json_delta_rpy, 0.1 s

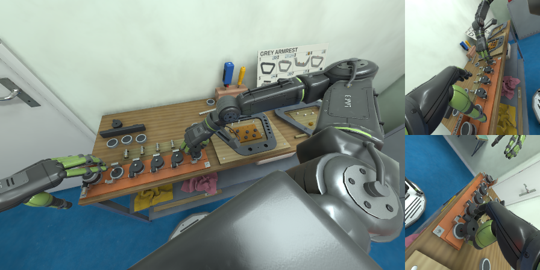R 353 -161 83, 17 -3 -99, 17 99 -1, 43, tips 15 19 124, 23 77 125, 6 77 125, -10 43 56, -22 42 51. L 335 170 196, 10 -29 -95, -33 89 -31, 96, tips 15 12 123, 21 -106 124, 4 -106 125, -13 -107 122, -28 -104 102. Base. Head -30 52. Camera 86 -37 553, 53 -31 -79, -50 -87 0

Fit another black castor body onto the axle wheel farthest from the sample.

{"right": {"grip": 0.29}}
